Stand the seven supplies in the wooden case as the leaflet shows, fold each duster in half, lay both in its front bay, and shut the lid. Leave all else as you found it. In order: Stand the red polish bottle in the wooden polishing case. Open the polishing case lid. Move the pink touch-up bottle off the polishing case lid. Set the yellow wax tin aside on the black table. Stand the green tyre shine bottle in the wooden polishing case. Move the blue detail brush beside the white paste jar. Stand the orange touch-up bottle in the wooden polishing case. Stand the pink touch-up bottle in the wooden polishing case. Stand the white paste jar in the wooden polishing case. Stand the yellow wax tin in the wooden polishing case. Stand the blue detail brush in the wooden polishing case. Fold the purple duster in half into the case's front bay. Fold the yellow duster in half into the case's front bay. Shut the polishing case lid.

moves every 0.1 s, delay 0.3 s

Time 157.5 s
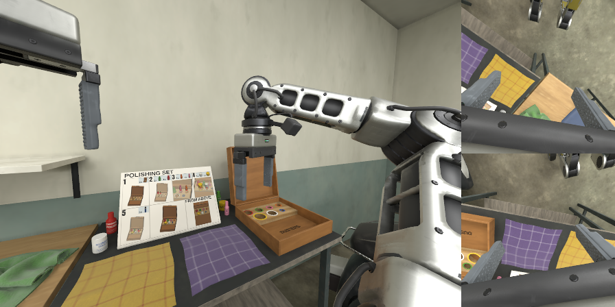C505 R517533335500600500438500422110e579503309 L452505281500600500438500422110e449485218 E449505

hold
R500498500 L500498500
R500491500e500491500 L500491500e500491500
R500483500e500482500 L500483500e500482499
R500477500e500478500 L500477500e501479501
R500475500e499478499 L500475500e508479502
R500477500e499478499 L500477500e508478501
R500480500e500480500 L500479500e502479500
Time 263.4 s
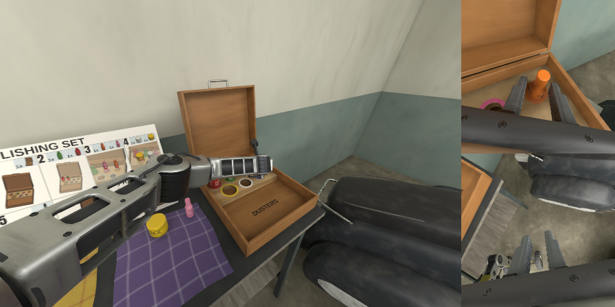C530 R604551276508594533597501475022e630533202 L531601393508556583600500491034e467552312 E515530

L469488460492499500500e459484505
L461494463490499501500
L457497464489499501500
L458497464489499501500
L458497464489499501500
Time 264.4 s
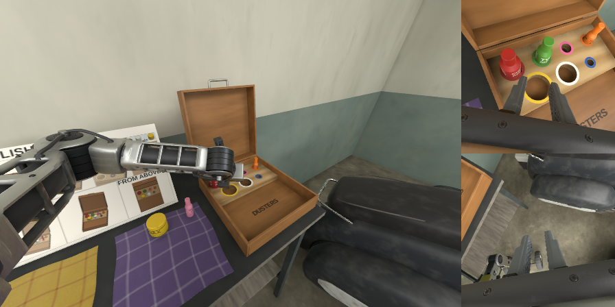C530 R604551276508594533597501475022e630533202 L495591352505578563600499493034e421540310 E515530

L457497463489499501500
L461497467490499501500
L469497473492499501500
L480498482494499501500
L491500492
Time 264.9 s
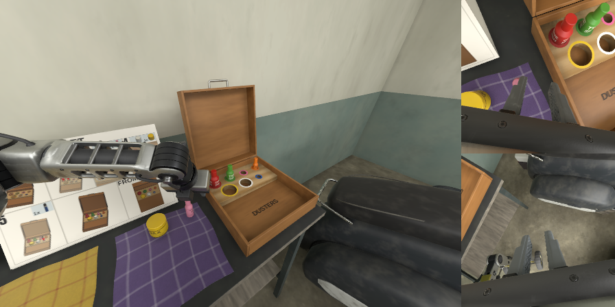C530 R604551276508594533597501475022e631533202 L472589333503588547600499495034e399537296 E515530

hold
hold
hold
L501511506500500500514
L502522513
L501529515
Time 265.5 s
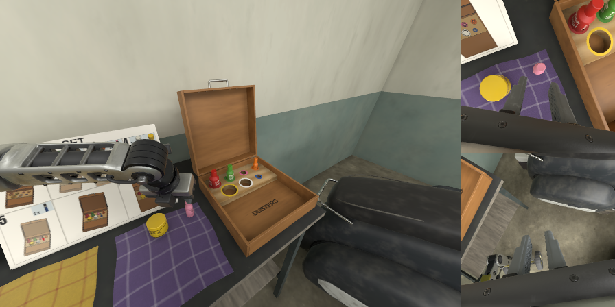C530 R604551276508594533597501475022e630533202 L467589328502591542600500496034e395537292 E515530

L501530514
L501528513e505506505
L501523511
L500513507
hold
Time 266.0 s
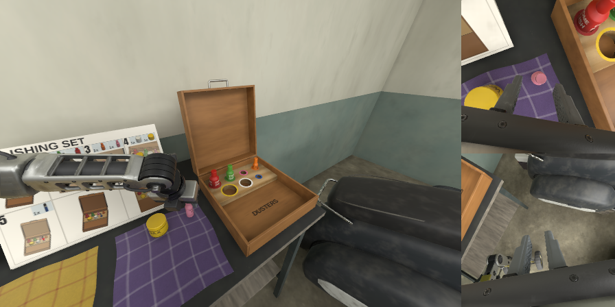C530 R604551276508594533597501475022e630533202 L468602334502591542600500496048e398542295 E515530

hold
hold
hold
hold
L500500500500500500460
L500500500500500500460
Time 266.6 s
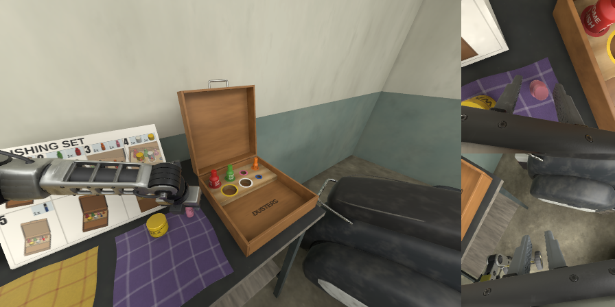C530 R604551276508594533597501475022e630533202 L468607337502591542600500496048e398543295 E515530

L500500500500500500466
hold
L500492500
L500478500
L502465502
L506457507
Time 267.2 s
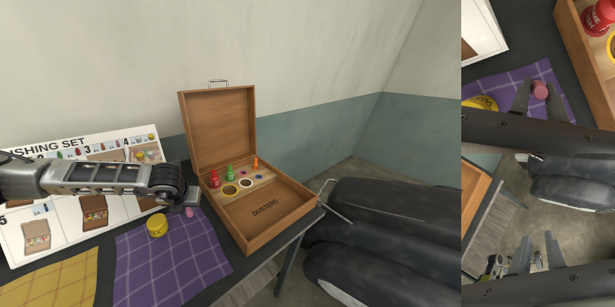C530 R604551276508594533597501475022e630533202 L468605337502591542600500496023e398542295 E515530

L515461516500499500500
L526474527
L534485534500498500500e537490527
L536490536500498500500
L536490537500498500500
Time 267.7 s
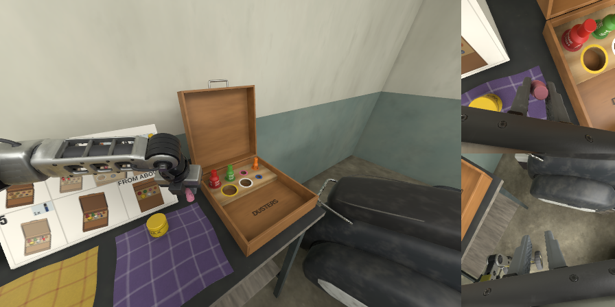C530 R604551276508594533597501475022e631533202 L474587344502591542600500497023e404536301 E515530

L536491537500498500500
L536491537501498500500
L536491537
L536491538501499499500
L536491538501498499500
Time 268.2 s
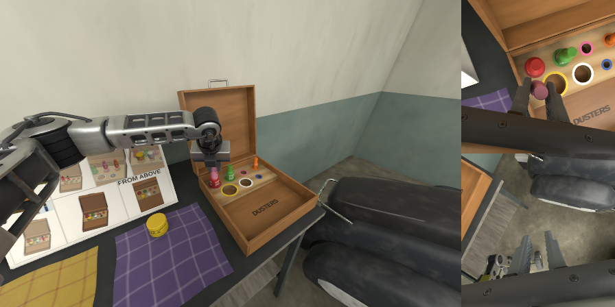C530 R604551276508594533597501475022e630533202 L492582362499591541600500501023e429533313 E515530

L534497536501498500500
L530508532502498500500
L523521524
L513532514
L505536507
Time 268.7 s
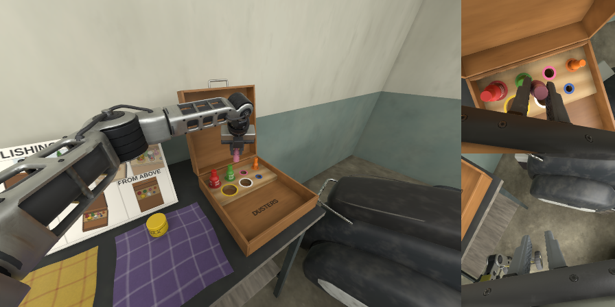C530 R604551276508594533597501475022e630533202 L512578382499591541600500504023e458533315 E515530

L500535503
L499526501500500500500
L500512500
hold
hold
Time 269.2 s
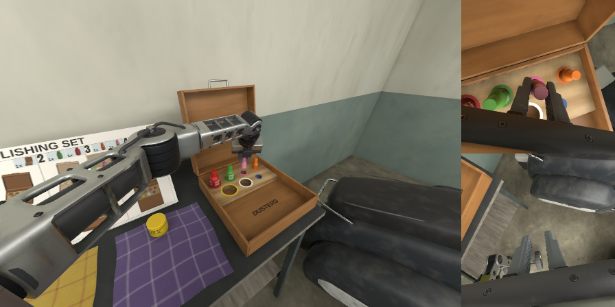C530 R604551276508594533597501475022e630533202 L517595387498591542600500505023e466542314 E515530

L499501500
hold
L500503500
L500506500
L500510500
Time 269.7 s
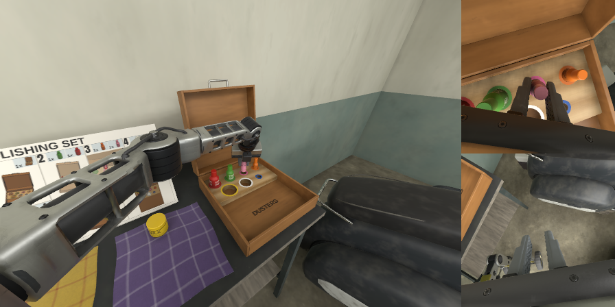C530 R604551276508594533597501475022e630533202 L517597387498591542600500505023e466542314 E515530

L500512500
L500513500
L500512500
L500510500
L500506500
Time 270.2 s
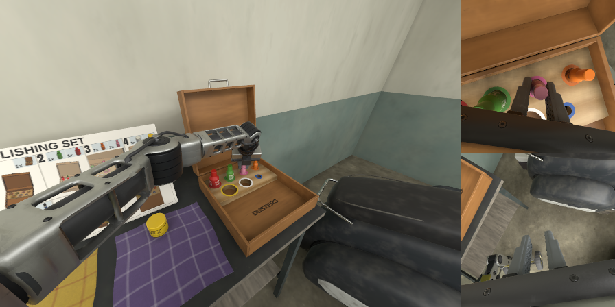C530 R604551276508594533597501475022e630533202 L517602387498591542600500505023e467545313 E515530

hold
hold
L500502500500500500512
hold
hold
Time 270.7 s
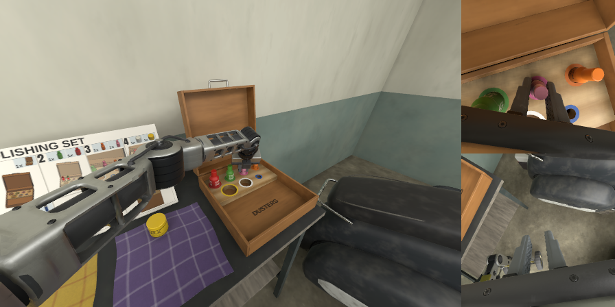C530 R604551276508594533597501475022e630533202 L517605387498591542600500505023e467546313 E515530

hold
L500493497
L500480491
L499467485
L496459479
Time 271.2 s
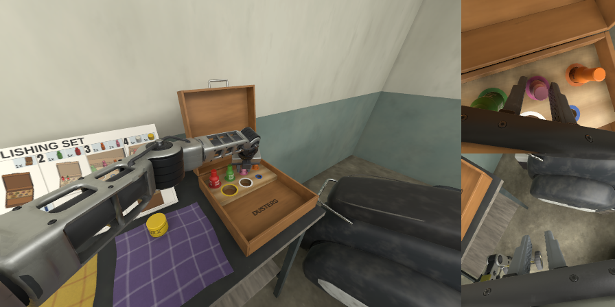C530 R604551276508594533597501475022e630533202 L517604386498591542600500505035e466546313 E515530

L487461474499500500500
L471474472498500500500
L458488472497500500500
L452496473497500500500
L451500474497500500500e447496490
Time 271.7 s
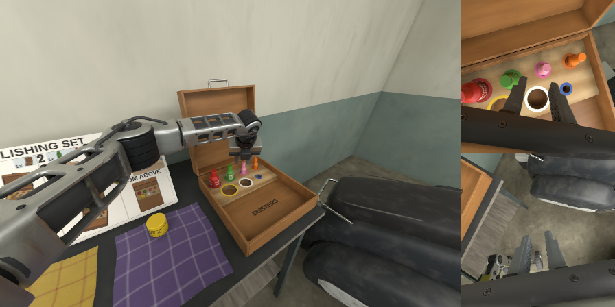C530 R604551276508594533597501475022e630533202 L510586375498591542600500505035e449536316 E515530

L451502474497500500500
L451502474497500500500
L450502474496499500500
L450502474
L450502475497500501500
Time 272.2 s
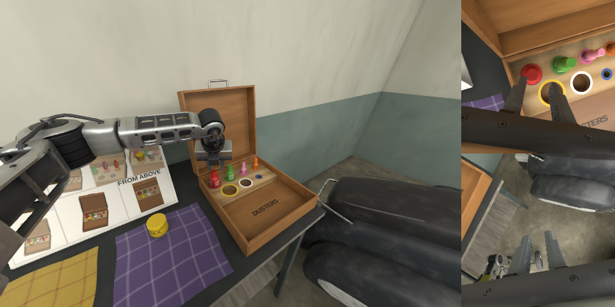C530 R604551276508594533597501475022e630533202 L484585360499592539600499504035e419535309 E515530

L451502475497500500500
L451502474497500500500
L451502474497500500500
L451501475497500500500
L451501475497500500500
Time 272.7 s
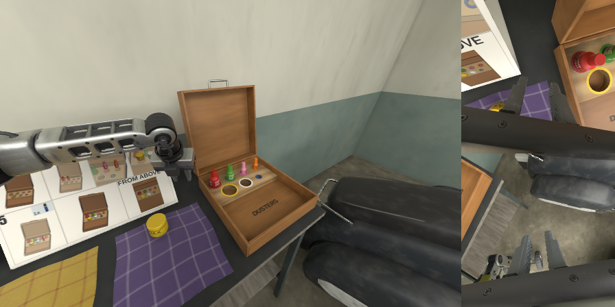C530 R604551276508594533597501475022e630533202 L457586346499594534600499505035e395536292 E515530

L451502474497500501500
L451502474497500501500
L451501475497500500500
L452501475
Re500500499 L452501475498500500500e492506450
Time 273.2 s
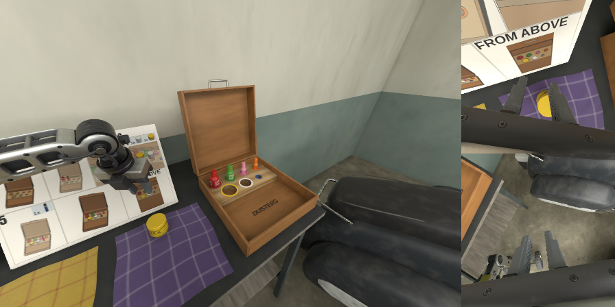C530 R604551276508594533597501475022e630533202 L427587331499596529600500505035e379538265 E515530

L451501475497500500500
L451501475497500500500
L451501474
L451501474498500500500e505505464
L452501475497500500500e505504468
